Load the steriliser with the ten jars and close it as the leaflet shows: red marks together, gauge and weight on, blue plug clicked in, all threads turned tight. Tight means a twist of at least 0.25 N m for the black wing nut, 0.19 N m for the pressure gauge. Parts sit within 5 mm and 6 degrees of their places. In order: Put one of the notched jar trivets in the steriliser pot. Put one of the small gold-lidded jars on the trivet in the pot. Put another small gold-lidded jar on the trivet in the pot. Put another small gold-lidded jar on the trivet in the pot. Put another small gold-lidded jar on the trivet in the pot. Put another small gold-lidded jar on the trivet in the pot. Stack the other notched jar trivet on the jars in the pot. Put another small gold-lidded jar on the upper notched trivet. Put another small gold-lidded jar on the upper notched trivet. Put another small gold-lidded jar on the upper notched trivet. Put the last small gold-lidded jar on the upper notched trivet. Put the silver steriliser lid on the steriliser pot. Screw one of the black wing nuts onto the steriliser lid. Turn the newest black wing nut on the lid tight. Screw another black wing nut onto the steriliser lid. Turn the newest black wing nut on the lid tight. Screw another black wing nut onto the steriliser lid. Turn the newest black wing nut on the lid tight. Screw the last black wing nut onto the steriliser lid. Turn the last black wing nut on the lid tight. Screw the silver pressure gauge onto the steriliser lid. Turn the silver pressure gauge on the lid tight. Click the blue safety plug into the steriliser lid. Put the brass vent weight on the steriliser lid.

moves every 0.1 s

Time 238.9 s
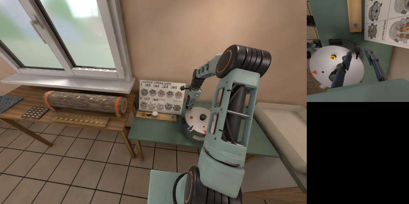C545 R566649390501600500478500598051e556529318

R500500500500441500500
R500500500500442500500
R500500500500446500500
R500500500500466500500
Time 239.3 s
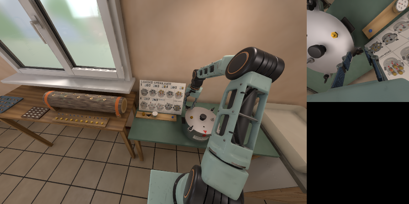C545 R566649390501600500411501545051e564531316

R500500500500488500485
hold
hold
hold
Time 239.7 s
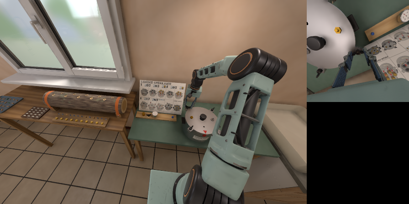C545 R566649390501600500407501536041e565531316

hold
R501500500500501500493
R500500500500505500504
R500500500500525500500
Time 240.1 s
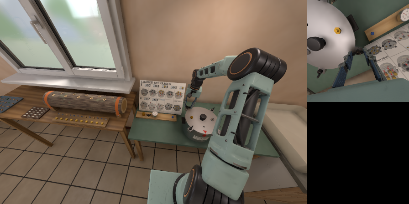C545 R566649390501600500408501538040e565531316

R500500500500547500500
R500500500500556500500
R500500500500559500500e480496505
R500500500500559500500
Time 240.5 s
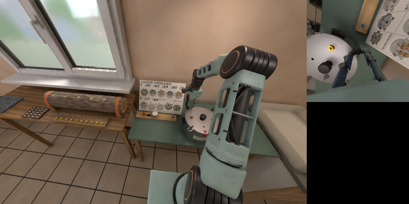C545 R566649390501600499463501593040e557529318

R500500500500558500500
R500500500500559500500
R500501500500559500500
R499501500500558500500
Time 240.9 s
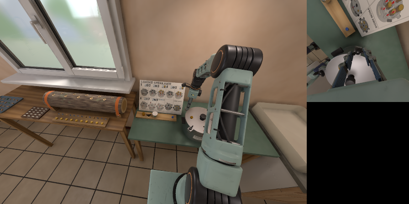C545 R566649390500600499549500587040e550529320

R499501501500559500500
R500501501500559500500
R500501501500558500500
R500501501500559500500e478503506
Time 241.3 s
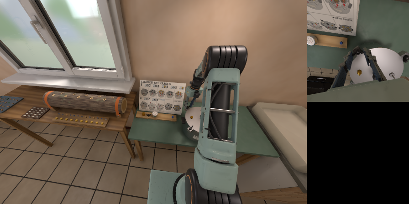C545 R566649390500600499599500516040e543529322

R500501501500559500500
R500501501500559500500
R500501501500559500500
R500501501500558500500
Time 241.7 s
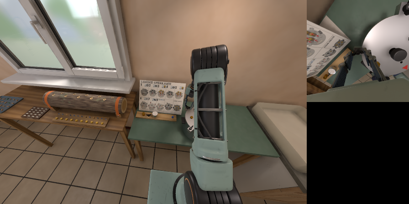C545 R566649390500600500574500433040e534531324

R500501501500559500500
R500501501500559500500
R500501500499559500500
R500501500499559500500
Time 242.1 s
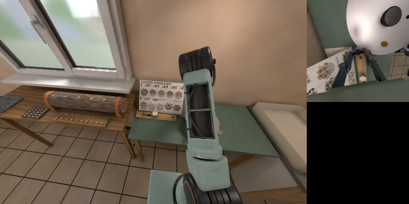C545 R566649390500600500493500400040e527533326

R500501500499558500500
R500501500499559500500
R500501500499559500500
R500501500499559500500e482514506
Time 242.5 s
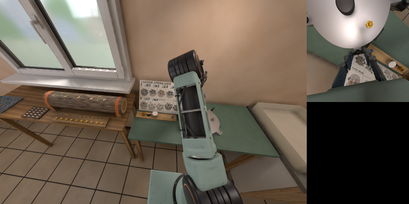C545 R566649390500600500418500443040e520537328

R500501500499559500500
R500501499499558500500
R500501499499554500500
R499501499499533501500
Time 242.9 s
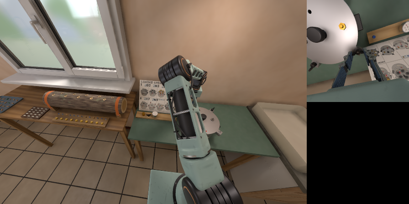C545 R566648390501600500403501526040e513542329

R499501499499512501500
hold
hold
R499501499500500500510
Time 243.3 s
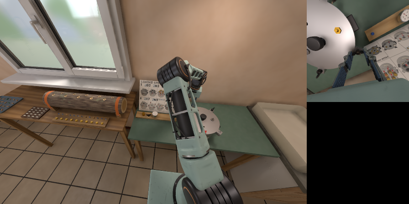C545 R566648390500600500407501536040e512543330

hold
hold
hold
R501500501500495501500
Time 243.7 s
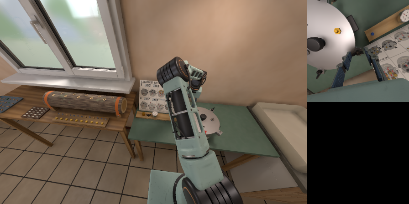C545 R566649390501600500407501536051e512543330

R500500500500475501500
R500500500500453500500
R501499500500443500500e511491497
R500499500500442500500
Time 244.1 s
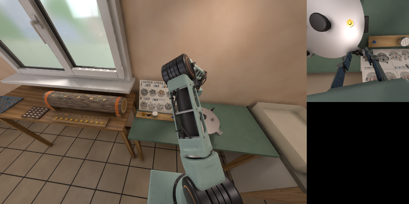C545 R566649390500600499403500477051e517540329

R500500500500442500500
R500500500500441500500
R501500501501441500500
R501500500500441500500
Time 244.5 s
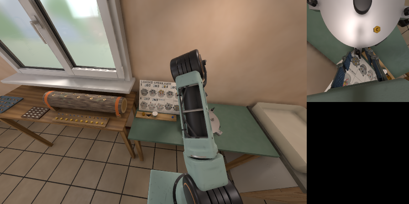C545 R566649390500600500457500410051e523535327

R500500499500441500500
R500499501500441501500
R500500500500442501500
R501500500500442500500
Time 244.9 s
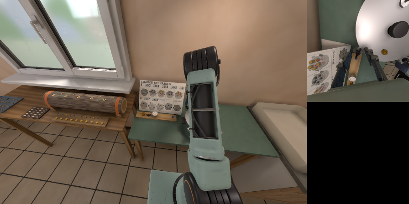C545 R566649390500600500544500410051e531532325

R500500500500441500500
R500499500500441500500e515496496
R501500500500442500500
R500500500500442500500
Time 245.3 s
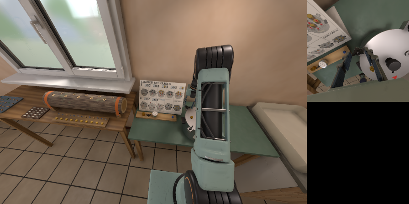C545 R566649390501600499598499478051e538530323

R500500500500442501500
R500500499500442500500
R500500500500442500500
R500500500500441500500
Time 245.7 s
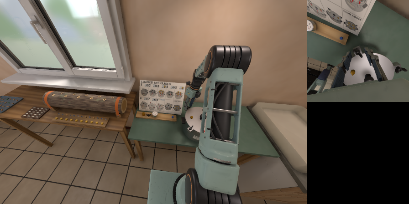C545 R566649390501600500578500563051e547529321

R501500500500442500500
R500500500500441500500
R500500500500441500500
R500500500500441500500e515502497
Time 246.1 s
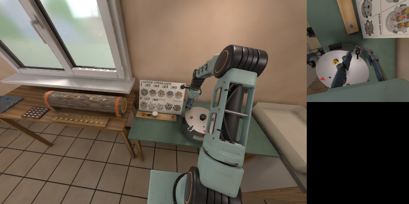C545 R566649390501600500500500600051e555529319

R500500500500442500500
R500500500500442500500
R500500500499441500500
R500500500500445500500
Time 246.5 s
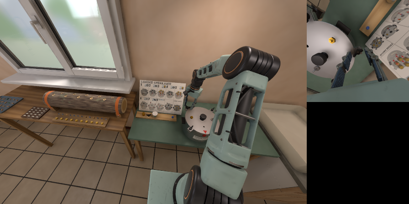C545 R566649390501600499422501562051e562531317

R500500500500466501500
R500500499500489501485
R500500500500499500500
hold
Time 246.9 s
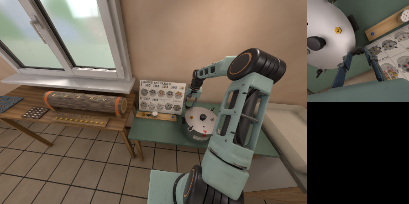C545 R566649390500600500407501536042e565531316

R501500500
hold
hold
R501500500500504500493
